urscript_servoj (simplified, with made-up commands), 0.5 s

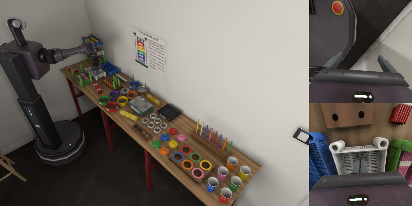R joints 93 51 -125 82 -58 6 66, 505 -352 814, 0 -1 -100, -84 54 -1, 2. L joints 8 21 -119 31 3 -8 117, 74 293 393, 0 0 -100, 0 100 0, 110. Torso joints 745. Base. Camera -1234 -1417 2101, 73 18 -66, 24 -97 0
right: servoj([1.6266, 0.8816, -2.1748, 1.4375, -1.0157, 0.0973, 1.1489])
right: rq_move(250)
left: servoj([0.1408, 0.3649, -2.0821, 0.5339, 0.0522, -0.1475, 2.0388])
left: rq_move(0)
set_torso([0.745])
set_base([0.000, 0.000, 0.0000])

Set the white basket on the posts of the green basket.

right: servoj([1.8727, 0.9635, -2.1354, 1.5758, -1.2536, 0.1617, 1.1646])
right: rq_move(255)
set_base([0.000, 0.000, 0.0001])
